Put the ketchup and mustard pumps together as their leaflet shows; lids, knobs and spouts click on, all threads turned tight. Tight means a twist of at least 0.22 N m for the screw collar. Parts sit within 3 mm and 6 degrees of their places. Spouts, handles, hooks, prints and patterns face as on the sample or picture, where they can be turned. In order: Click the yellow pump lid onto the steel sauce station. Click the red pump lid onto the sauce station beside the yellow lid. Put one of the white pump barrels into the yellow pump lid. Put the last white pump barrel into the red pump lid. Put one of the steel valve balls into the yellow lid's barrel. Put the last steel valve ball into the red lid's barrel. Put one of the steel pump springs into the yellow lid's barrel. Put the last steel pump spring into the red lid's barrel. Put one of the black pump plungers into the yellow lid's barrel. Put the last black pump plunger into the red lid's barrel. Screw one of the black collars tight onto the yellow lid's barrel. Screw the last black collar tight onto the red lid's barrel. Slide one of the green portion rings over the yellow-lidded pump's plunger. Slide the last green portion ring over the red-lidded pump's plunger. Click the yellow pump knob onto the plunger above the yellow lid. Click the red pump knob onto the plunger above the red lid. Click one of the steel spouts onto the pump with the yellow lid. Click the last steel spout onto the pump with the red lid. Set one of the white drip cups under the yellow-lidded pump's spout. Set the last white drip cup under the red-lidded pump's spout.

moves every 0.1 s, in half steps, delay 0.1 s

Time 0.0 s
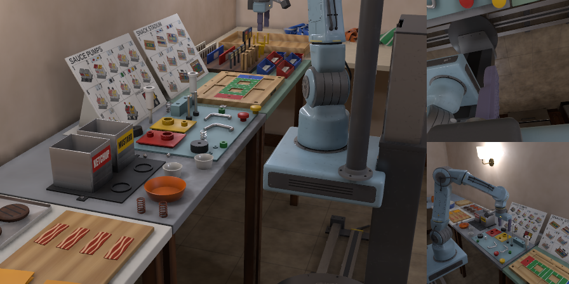C522 R539600737500600500534500594072e574521667

hold
B500504500
B500516500
B500531500
B500544500
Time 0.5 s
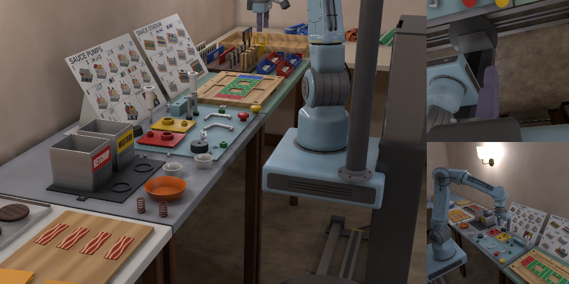C522 R538600733500600500534501594072e573521665

B500552500
B500555500
B500552500
B500543500
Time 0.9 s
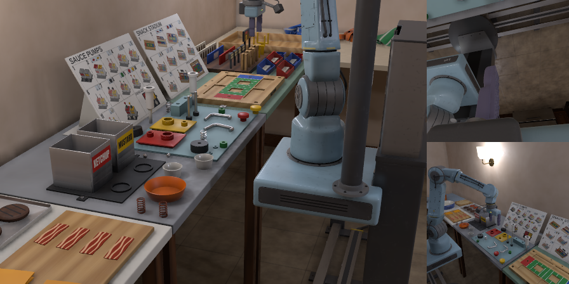C522 R530599712500600500534500594072e565521645

B500531500
B500516500
hold
hold
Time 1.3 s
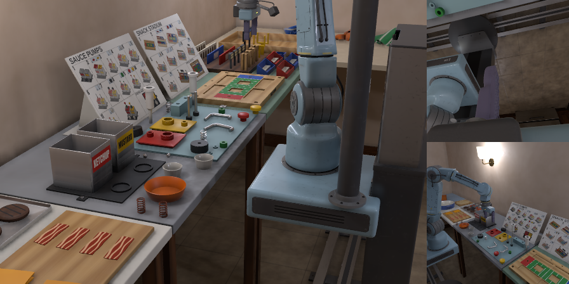C522 R526599701500600500534500594072e560521631

hold
hold
hold
R490498499
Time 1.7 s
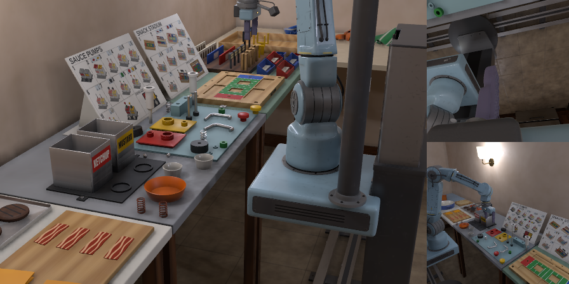C522 R526600702500600500534500594072e561521632

R477500499
R457518500
R442542500
R428558501
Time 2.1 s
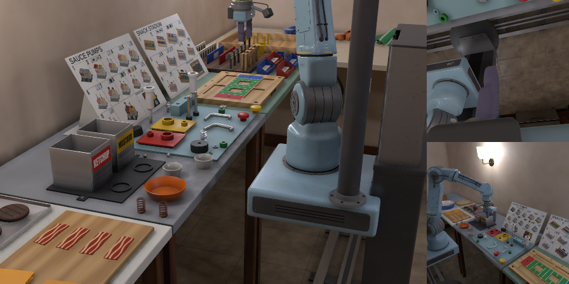C522 R520602702500600500534500594072e559522634

R421564500500500500484
R418568500
R416570499
R418568497
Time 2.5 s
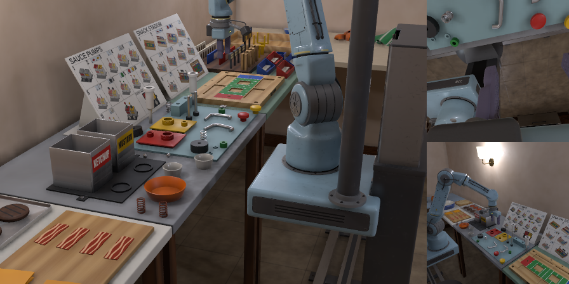C522 R503616701500600499534501594057e552526645

R419566499
R419568499
R418568500
R418566500
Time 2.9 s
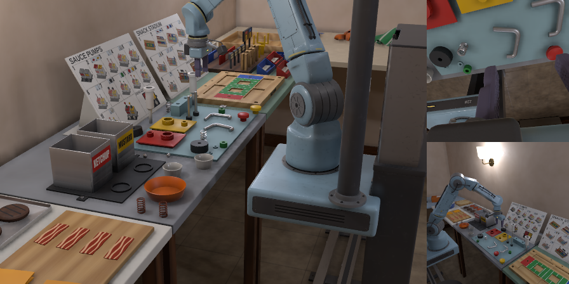C522 R485631700500600499534501594056e539534655

R418568500
R419568499
R422566498
R435568499
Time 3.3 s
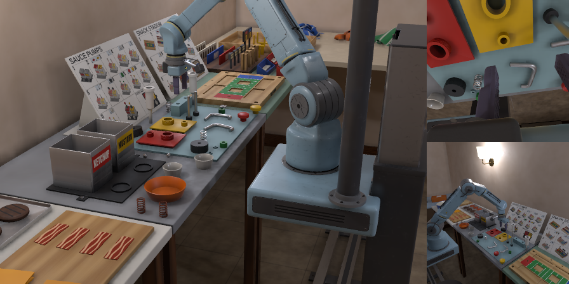C522 R467646700500600499534501594056e525546663

R452566501
R473554500
R490540499
R498520499
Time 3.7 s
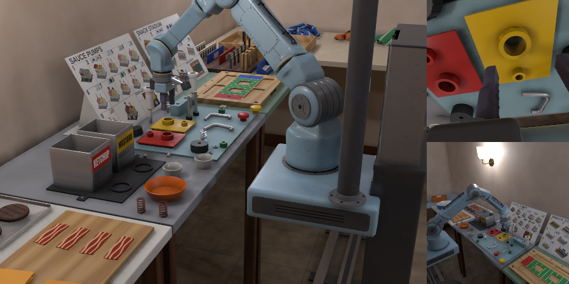C522 R458659700500600499534501594056e514556667

hold
hold
hold
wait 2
R502514501e501508508
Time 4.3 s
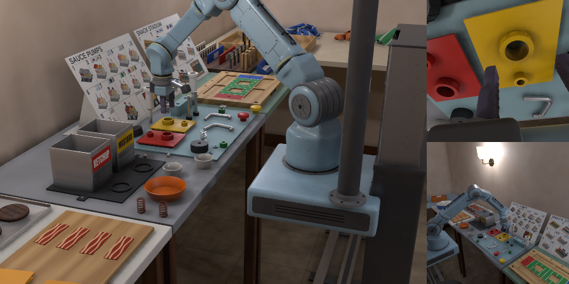C522 R458661700500600500534500594056e513558668

R502528501501500498500e495516512
R502542501
R501546498
R502540501
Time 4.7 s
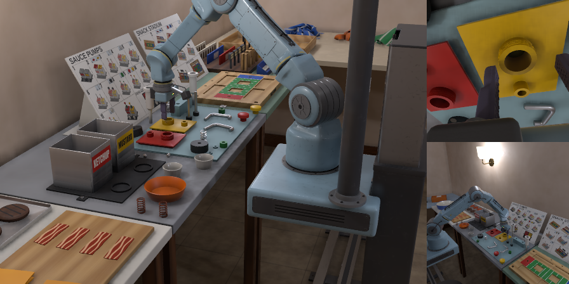C522 R458667700500600500534500594056e512561670

R502526501
R502512501
hold
hold
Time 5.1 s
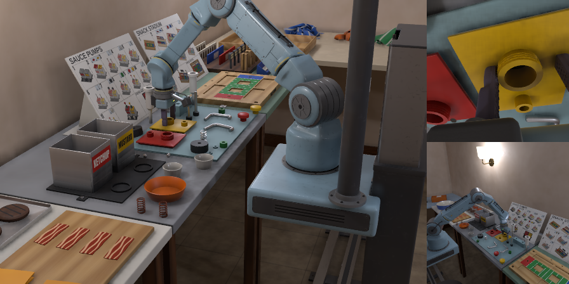C522 R459672700500600500534500594056e510564671

R500500500500500500460
R500500500500500500460
R500500500500500500460
R500500500500500500460
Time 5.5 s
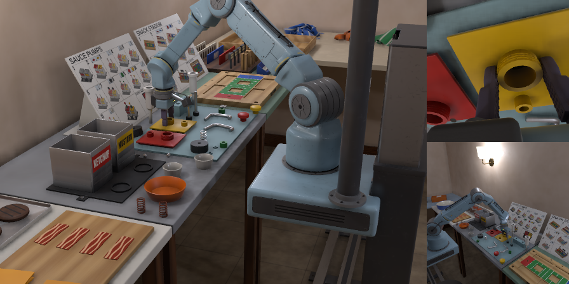C522 R459672700500600500534500594042e510564671

hold
hold
R500496500
R498480499
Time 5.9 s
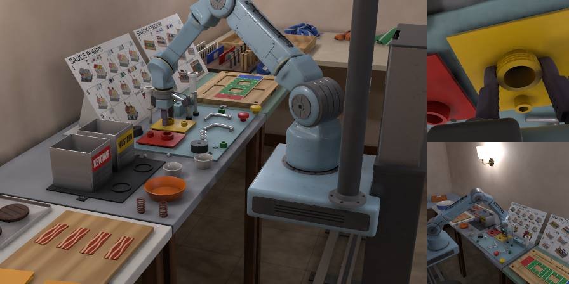C522 R459672700501600500534500594040e510564671

R497462497
R492446488
R486440477
R477444459
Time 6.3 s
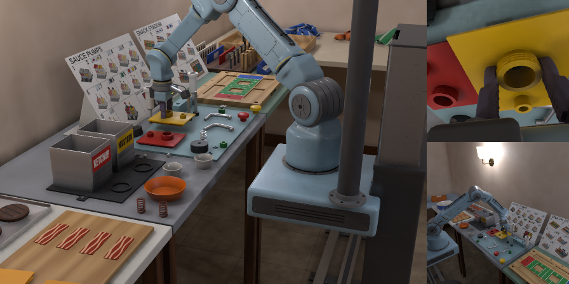C522 R457663698500600500534500594040e512560669

R468450446
R455456429
R447462417
R445466410
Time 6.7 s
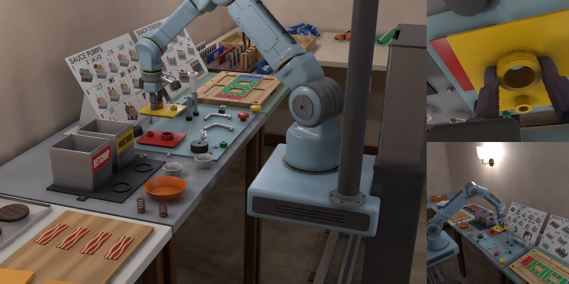C522 R450653686500600500534500594040e511553660

R444466409
R444466412
R444468412
R444468412
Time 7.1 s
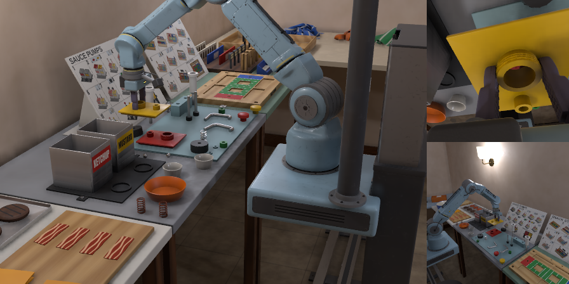C522 R438646666501600500534500594040e505550649

R444468409
R445468410e474504459
R447468412
R447470414
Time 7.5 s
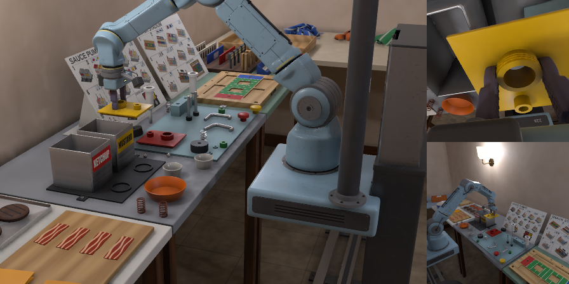C522 R426639646501600500534500594040e499550638

R449476419
R462494437
R473514458
R484528478
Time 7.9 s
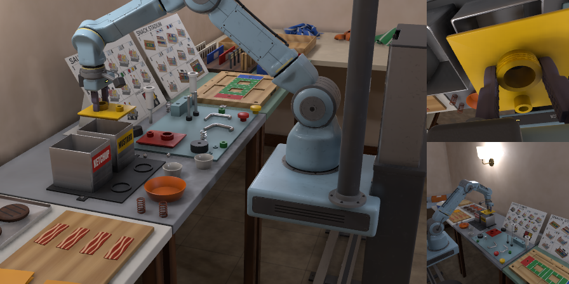C522 R416636631501600500534499594040e493553629

R494530492
R501520498
hold
hold
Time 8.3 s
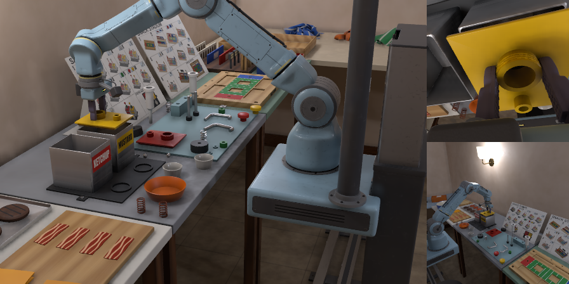C522 R415641629501600500534500594040e490556628

hold
hold
R499510502
R499520502
R500524500
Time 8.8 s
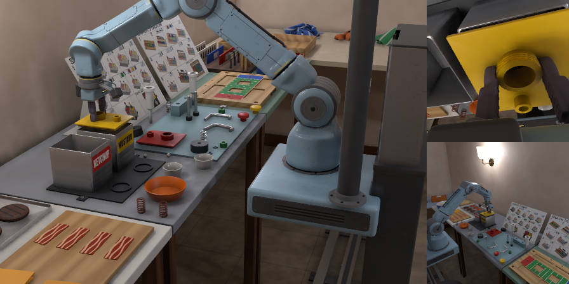C522 R415643629501600500534500594040e490557628

R502522501
R502518501
R500516500
R500524500500502500500
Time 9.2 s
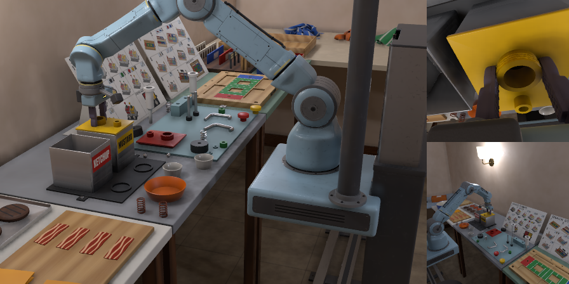C522 R415646629500600500534500594040e488558629

R500528500
R500528500
R502528501498500499500
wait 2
R500520500
R500512500
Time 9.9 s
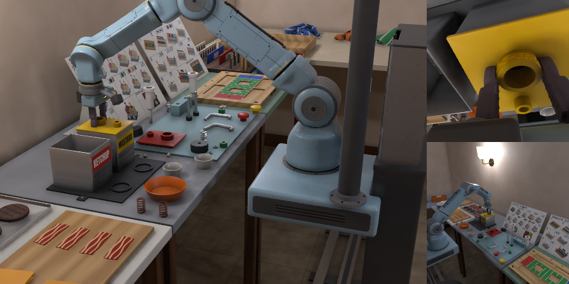C522 R415646629500600501535499594040e488558628

R500504500
R500498500
R500496500
hold
hold
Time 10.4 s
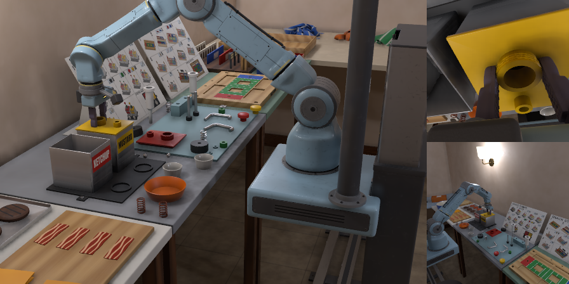C522 R415646629500600501535499594040e489558628

R500498500500500500510
hold
R501482498
R501464498498502499500
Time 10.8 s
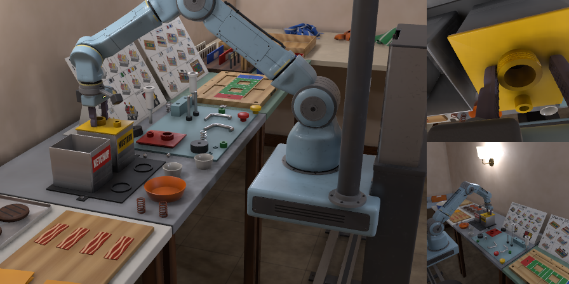C522 R415645629500600501535499594050e489558628

R509456505500508500500
R518464516500516500506
R536484534500528500500
R552500553500542500500
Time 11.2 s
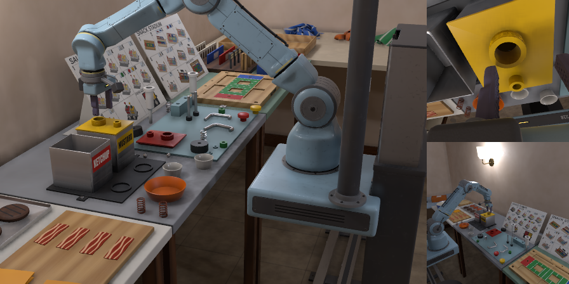C522 R418637631500600501543500590056e492554628

R564514566500554500500
R570522574500560500500
R575526578500562500500
R577526580499564502500e536480531
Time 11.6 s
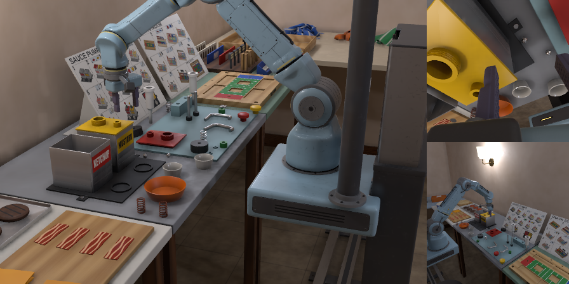C522 R432641646500600501575500566056e500547632

R578526578500564500500
R576526577500562500500
R566532565500556500500
R555538558500550500500
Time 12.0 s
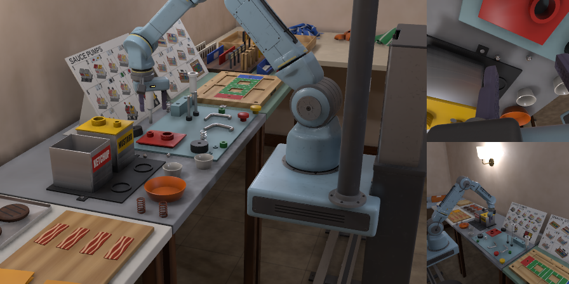C522 R448646663500600500597500524056e507543638

R540548543500542500500
R526554528500534500500
R515552516500522500500
R505540507500510500500
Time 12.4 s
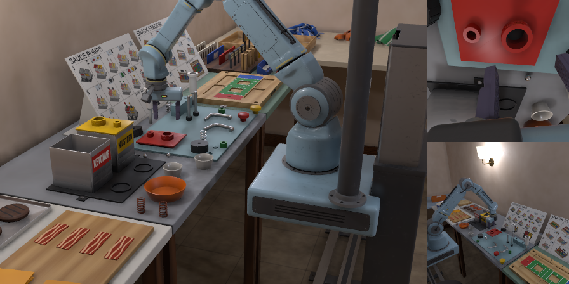C522 R456657671500600500600500494056e506546642

R502522501
hold
hold
R500500500
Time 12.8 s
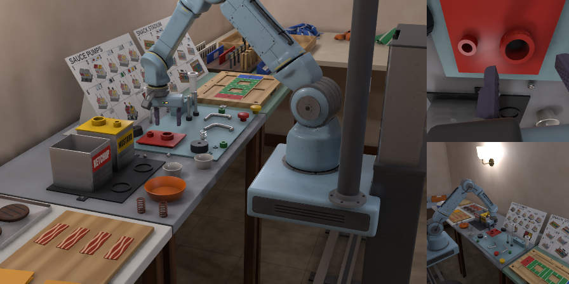C522 R456661671499600500600501492056e504548643

R500504500
R500514500
R500526500498498499500
R502540501
R502546501
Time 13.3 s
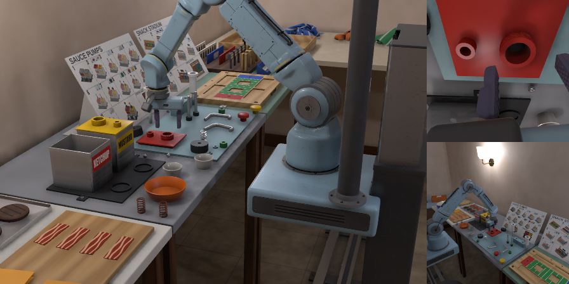C522 R456664671500600500600500492056e503550644

R503540500500498500500
R503526500500498500460
R503512500500500500460
R501504498500500500460
